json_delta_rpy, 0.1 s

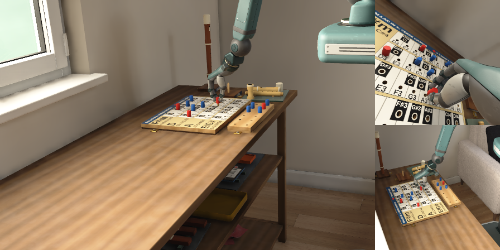R 614 -140 841, 0 0 -100, 96 -27 0, 7, tips 15 34 124, 24 56 126, 6 56 125. Base. Camera -202 1444 1318, 49 -81 -31, -86 -50 -7

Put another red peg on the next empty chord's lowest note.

{"arm": {"position": {"x": 0.0, "y": -0.4, "z": -0.5}, "grip": 0.00}}
